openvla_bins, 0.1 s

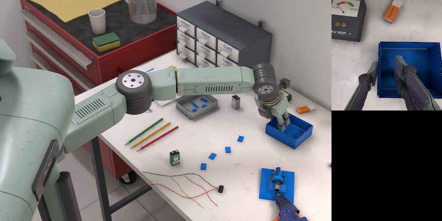R 357 34 1569, 35 49 80, 71 42 -57, 31. Camera 1061, -4 -78 -63

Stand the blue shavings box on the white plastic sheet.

128 128 128 128 128 128 0
